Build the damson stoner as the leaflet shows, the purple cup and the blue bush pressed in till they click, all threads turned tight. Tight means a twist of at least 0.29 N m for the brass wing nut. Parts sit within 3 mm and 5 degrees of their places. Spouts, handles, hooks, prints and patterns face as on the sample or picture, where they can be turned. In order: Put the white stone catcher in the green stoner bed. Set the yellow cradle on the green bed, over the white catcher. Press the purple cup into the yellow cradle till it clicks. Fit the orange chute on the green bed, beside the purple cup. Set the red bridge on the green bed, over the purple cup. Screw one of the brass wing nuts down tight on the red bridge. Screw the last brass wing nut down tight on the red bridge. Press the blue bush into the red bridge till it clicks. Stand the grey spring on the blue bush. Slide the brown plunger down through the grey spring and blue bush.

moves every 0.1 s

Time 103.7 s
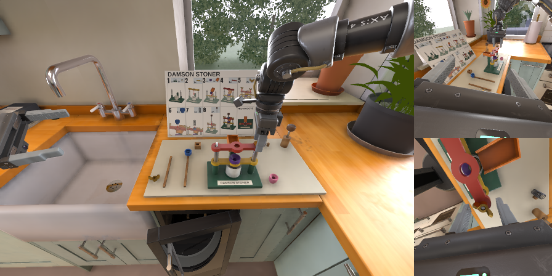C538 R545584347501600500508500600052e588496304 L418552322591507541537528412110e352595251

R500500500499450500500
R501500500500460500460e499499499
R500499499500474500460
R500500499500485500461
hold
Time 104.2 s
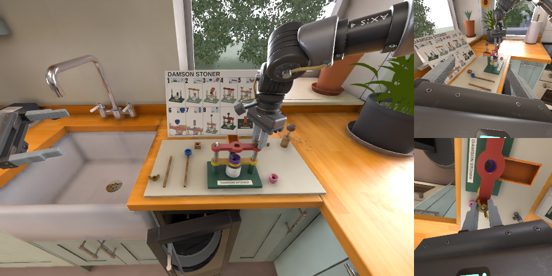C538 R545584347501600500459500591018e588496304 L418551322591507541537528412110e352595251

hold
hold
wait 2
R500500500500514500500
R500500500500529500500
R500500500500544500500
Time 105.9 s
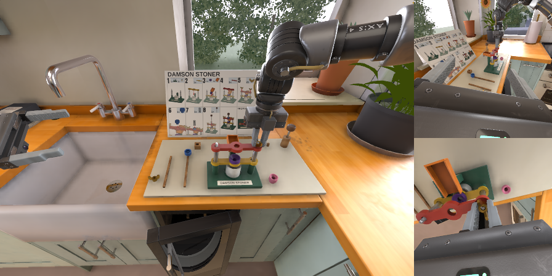C538 R545584347500600500599500489018e591502307 L418552322591507541537528412110e352595251

R499500499500559500500e499498499
R499500499500559500500e499498499
R499500499500559500500
R499500499500559500500e500501501
R499500499500559500500e499500500
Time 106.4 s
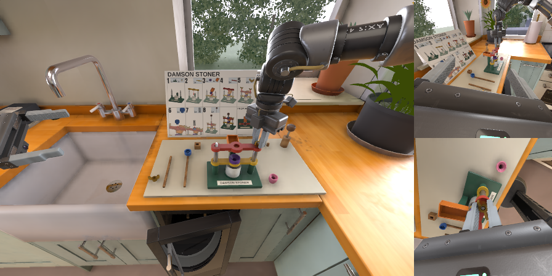C538 R545585347500600500548500413018e591502307 L418552322591507541537528412110e352595251

R499500499500559500500
R499500499500559500500e499499500
R499500500500558500500
R499501500500559500500e499501501
R499501500500559500500e499500500
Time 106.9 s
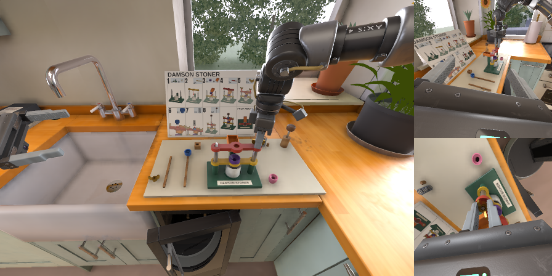C538 R545585347501600500457500410018e591502308 L418552322591507541537528412110e352595251

R499501500500558500500
R499500500500550500500e501501501
R499500500500540500535
R499500500500526500500
R499500500500513500500
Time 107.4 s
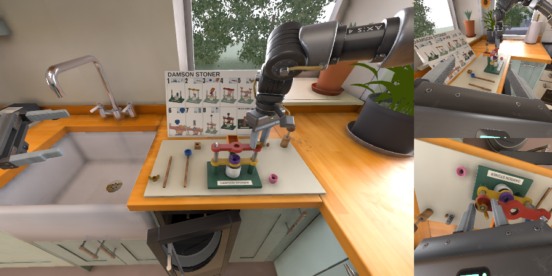C538 R545585347500600500411500455040e591503308 L418552322591507541537528412110e352595251

R500500500500493500500
R501500500500474500500
R501500500500456500500
R500500500500446500500e495491494
R500500500500441500500
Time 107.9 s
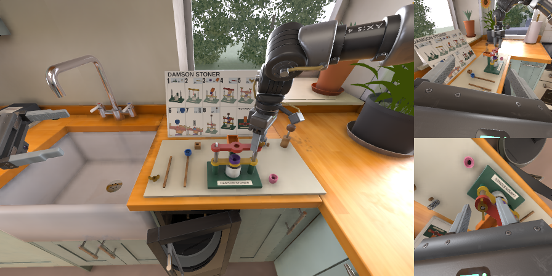C538 R545585347501600500447500415053e590501307 L418552322591507541537528412110e352595251

R500500500500439500500
R500500500500440500500e495490494
R500500500500439500500
R501500500500439500500
R500500499500439500500e499498498
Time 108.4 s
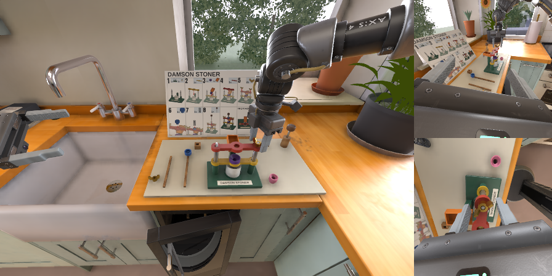C538 R545585347501600500542500409053e588497304 L418552322591507541537528412110e352595251

R500499500500440500500
R500500500499440500500e501502501
R501500500499440500500
R500500500500439500500
R501500500500440500500e501500500
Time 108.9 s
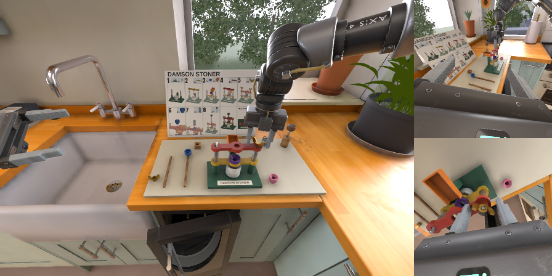C538 R545585347501600500599499484053e588496304 L418552322591507541537528412110e352595251

R500499500500441500500
R500500500500449500500
R500500500500460500460e502502501
R500500500500474500460
R501500500500485500460
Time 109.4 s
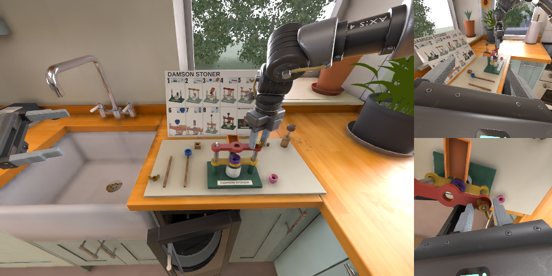C538 R545585347501600500587499550033e588497304 L418552322591507541537528412110e352595251

R501500500500494500469
hold
hold
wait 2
R500500499500505500500
R501500499500512500500
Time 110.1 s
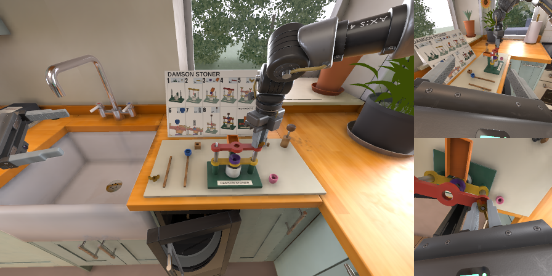C538 R545585347501600500586499551017e588497304 L418552322591507541537528412110e352595251

R501500499500523500500
R501500499500533500500
R500500499500544500500
R500500499500551500500
R500500499500555500500
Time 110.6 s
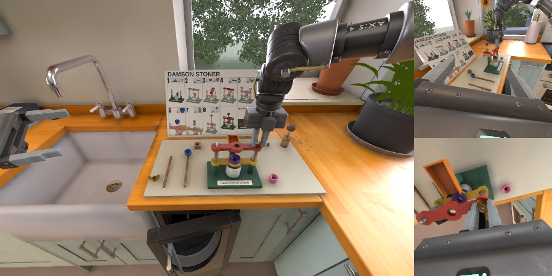C538 R545585347501600500599499488017e590500306 L418552322591507541537528412110e352595251

R500500499500556500500e504507504
R500500499500556500500
R500500499500556500500e500498499
R500500499500557500500
R500499499501557500500e500499500
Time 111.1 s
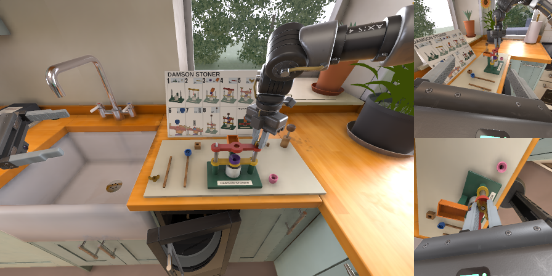C538 R545585347500600500559500419017e591502307 L418552322591507541537528412110e352595251

R500499499500556500500e499499499
R500499499500556500500
R500499500500556500500e500501500
R500499500500556500500e499498499
R500499500500556500500
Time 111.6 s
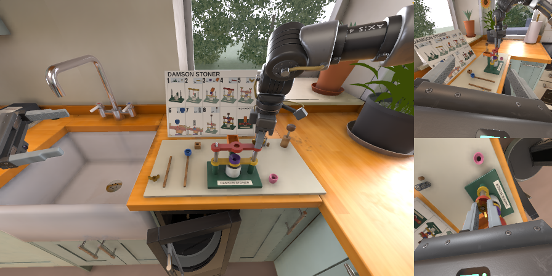C538 R545585347500600500464500407017e591502307 L418552322591507541537528412110e352595251

R500499500500556500500e500501501
R500499500500557500500e499498499
R500499500500556500500
R500499500500549500500
R500499500500539500500
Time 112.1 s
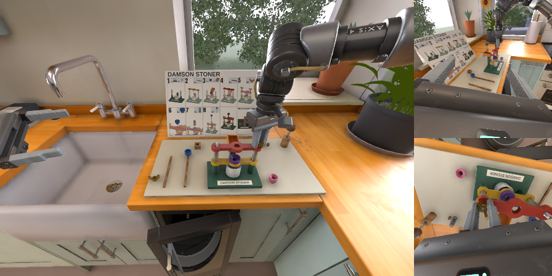C538 R545585347500600500406500466017e592503308 L418552322591507541537528412110e352595251

R500499500500526500500
R500499500500515500500
R500499500500507499500
hold
hold
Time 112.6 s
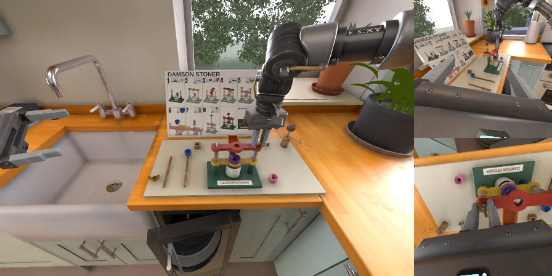C538 R545585347500600499401500485017e592504308 L418552322591507541537528412110e352595251

hold
R500499500500500500535
hold
R500498500
hold
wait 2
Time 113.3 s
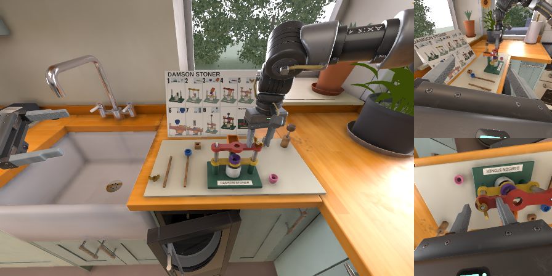C538 R545584347500600500401500485052e592504308 L418552322591507541537528412110e352595251

hold
R501501500
R500501500500492500500e499496498
R500501500500479500500
R500500500500464500500
R500500499500451500500
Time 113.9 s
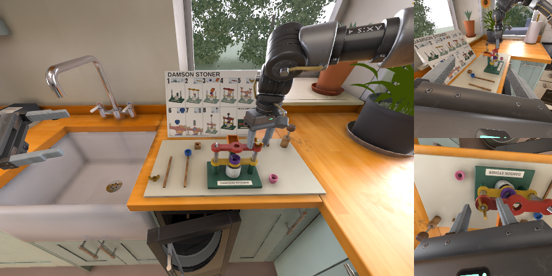C538 R545585347501600500407500463052e591503308 L418552322591507541537528412110e352595251

R500500500500444500500e496491494
R500500500500442500500
R500500500500442500500
R500499499500441500500e495490494
R501499500500440500500
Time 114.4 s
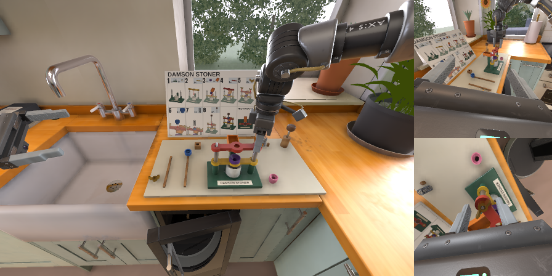C538 R545585347501600500475500403052e589499305 L418552322591507541537528412110e352595251

R501499500500442500500
R500500500499441500500e499498498
R500500500500442500500
R500501500500442500500e501502501
R501500500500442500500
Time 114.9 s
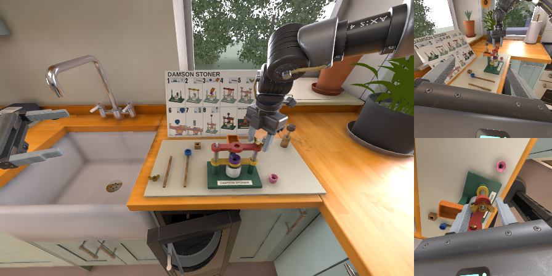C538 R545585347501600500564500423052e588496304 L418552322591507541537528412110e352595251

R500500500499441500500e500501501
R501499500500441500500e501501501
R500500500500441500500
R500500500500441500500e501500500
R500500500500446500500
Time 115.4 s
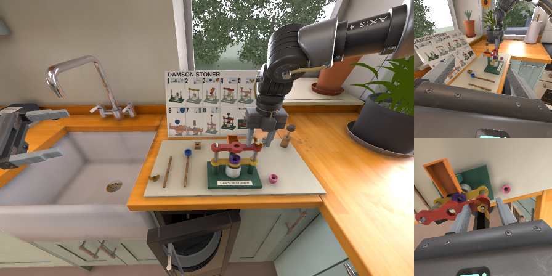C538 R545585347501600500600499508052e588497304 L418552322591507541537528412110e352595251

R500500500500454500500
R501500500500467500460
R500500499500480500460
R500499499500490500460
R500500500500496500462
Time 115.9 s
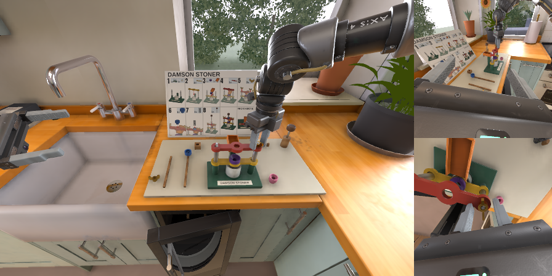C538 R545585347501600500584499555033e588496303 L418552322591507541537528412110e352595251

hold
R500500500
hold
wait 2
R501500500500506500500
R501500500500513500500
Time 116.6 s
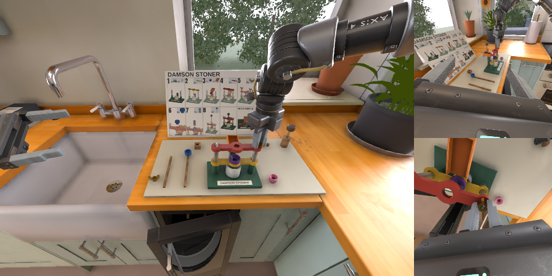C538 R545585347501600500584499554017e588496303 L418552322591507541537528412110e352595251

R501500500500524500500
R501500500500533500500
R501500500500543500500
R501500500500551500500
R501500500500555500500
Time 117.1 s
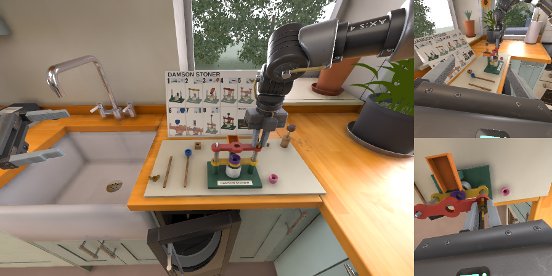C538 R545585347501600500600499500017e590499305 L418552322591507541537528412110e352595251

R501500500500557500500e504508504
R501500500500557500500
R501500500501557500500
R501500500501557500500e502503502
R501500500500557500500e499498499
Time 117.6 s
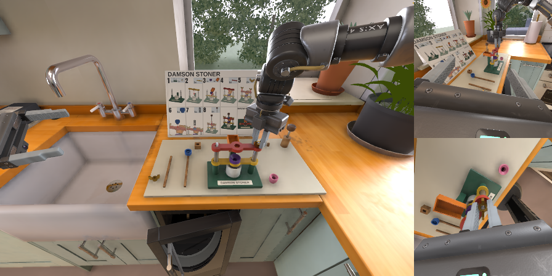C538 R545585347500600500561500421017e592502307 L418552322591507541537528412110e352595251

R501500500500557500500
R501500500500557500500e499498499
R501500500500556500500
R501500499500557500500e500500500
R501500499500558500500e499498499
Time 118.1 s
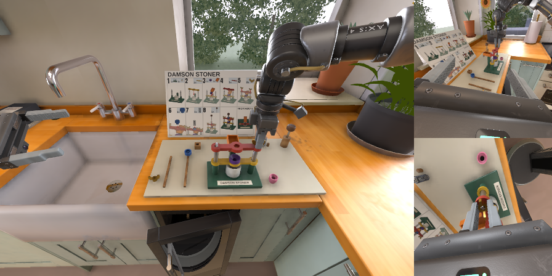C538 R545585347500600500474500403018e592502307 L418552322591507541537528412110e352595251

R500500500500555499500
R500500500500544500500
R500500501500531500500
R500500500500523500500e501501500
R501500500500494500500
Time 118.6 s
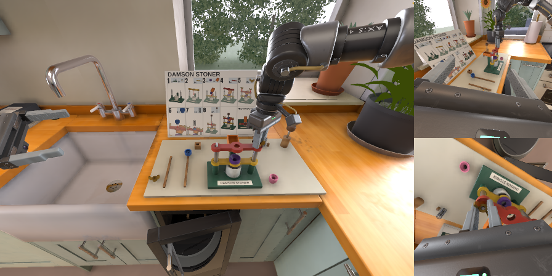C538 R545585347500600499422500438018e592503308 L418552322591507541537528412110e352595251

hold
hold
hold
hold
R500500501500509500500
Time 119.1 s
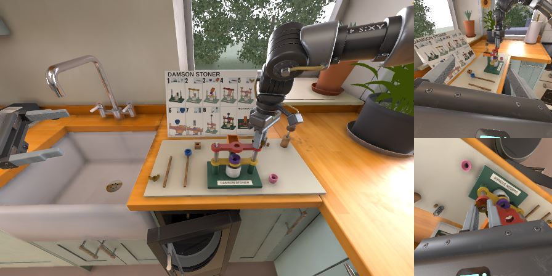C538 R545585347500600499429500430018e591502307 L418552322591507541537528412110e352595251

R500500501500518500500e498496498
R500500500500517500500
R501500500
hold
hold
hold
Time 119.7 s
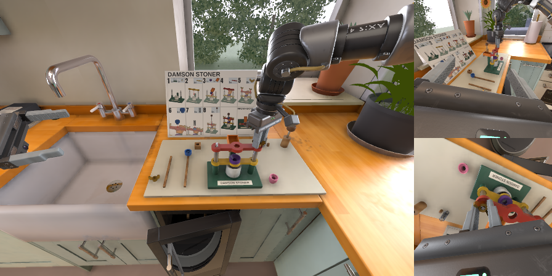C538 R545585347500600499419500441018e591501307 L418552322591507541537528412110e352595251

hold
hold
R502500500
hold
hold
R501500500500500500500
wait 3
R501500500500502500534 L503503501499500502500
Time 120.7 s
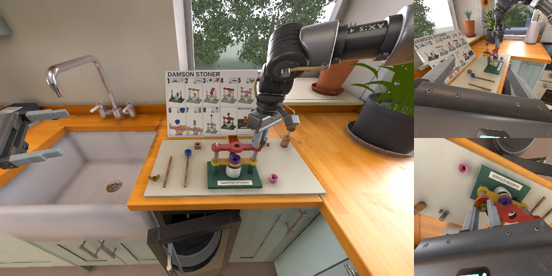C538 R545585347500600499419500441018e591501307 L418552322591507541537528412110e352595251

R502500499 L505508503498500504500
R502499499500503499500 L510515506496500509500
R501498500 L514522508494499513500
R500493500 L517527510492499517500
R500488500500499500500 L518531511491499518460
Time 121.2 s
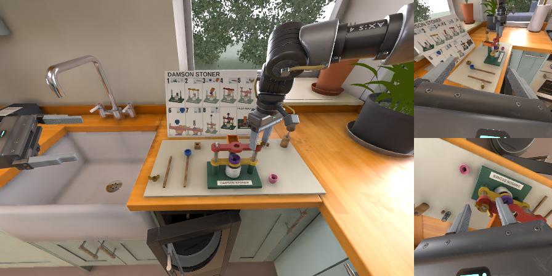C538 R546584347501600499418500443052e591501307 L423559325588524540534527410110e349586252

R503483499499493500500 L518532511491499518460e496468521
R507481498498486498500 L519532511491499519460
R517484496496477496500 L519531511491499519460e507476539
R527488494494468493500 L518531512490499520460e510475541
R537493493493460491500 L518531511490499519470e513476542
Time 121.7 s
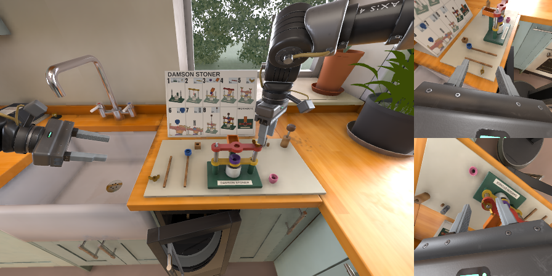C538 R551577346506600496436500423052e589495303 L431574330576555535527522406050e350573267

R544497492494455489500 L518530511491499519500e517477544
R548501492496451488500 L519531510491499519500e521477546
R549502493497449487500 L519531511491499520500e523472544
R549504495499448486500 L518531510490498520500e524465542
R549506497502449486500 L517530510490498519500e525462538
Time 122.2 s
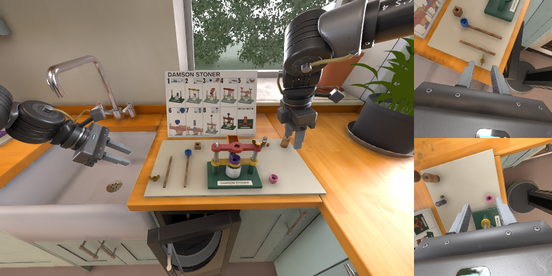C538 R573577343528596503509500400052e590488295 L440589336554580526523515404034e359561287

R546508498504450487500e540500480 L516530509491499519500e530462537
R543507499506452489500 L516529509491499519500e534463537
R539508500507454490500e561517480 L515530509491499520500e541466538
R536509500508457491500e566525475 L514531509491499519500e545470537
R533510501508459493500e573538473 L513531508491499519500e548473534
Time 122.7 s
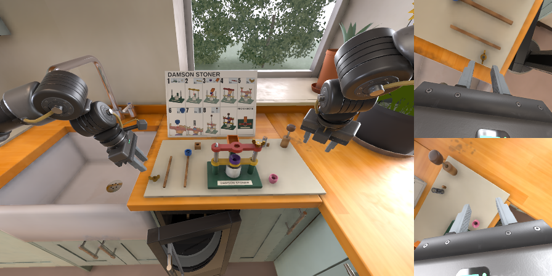C538 R592581342530588536576500436052e615492285 L447603340527596513521507402034e376545304

R531509501509461494500e575548466 L511530507491499518500e550476531
R527509502509462496500e578562461 L508527504492499516500e547480526
R525511502510464497500e573574456 L505523502494499513500e539485519
R522512503509467499500e563580454 L503516501496500509500e528489512
R519512503508470499500e549577454 L500510500497500506500e519493508
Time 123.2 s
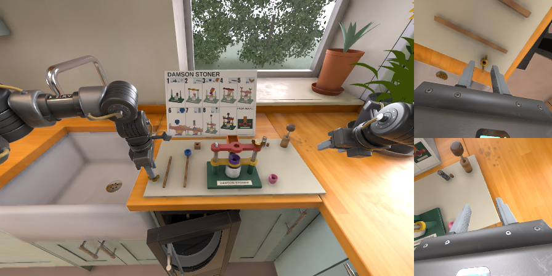C538 R604586343506580560600500490052e648521266 L450615342503600501521501402034e395536315

R514511504507474499500e533564462 L499505500e509496503
R509510505506479499500e520549472
R503508505504485500500e511530482
R500505504503490500500
R499502503 L499500500
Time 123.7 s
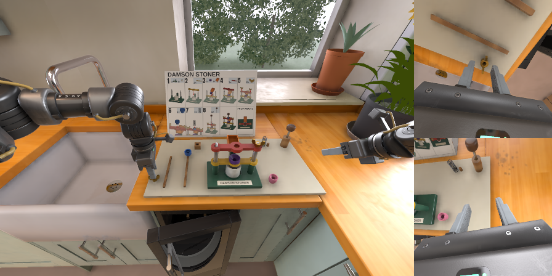C538 R609590345486575565598499522052e658542254 L450617342500600500521500402034e398535316

hold
hold
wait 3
R498500500
hold
hold
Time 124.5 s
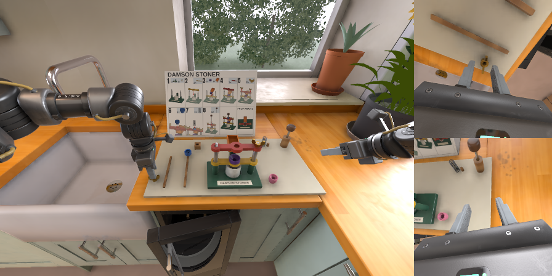C538 R609590346485574565597499523052e658542254 L450617342500600500521500402034e397535316

hold
L499505498
L499510496501500501500e500500500
L499516496e501498500
L499518497e505496501
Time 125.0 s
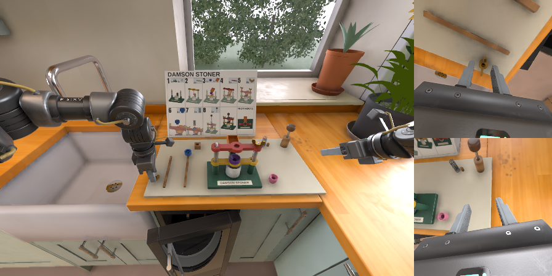C538 R609590346485574565597499523052e658542254 L450621341499600501521501402034e398535316

L499514499e504498501
L500508500e502496500
L500503500e502497500
hold
hold
L500500500500500500478
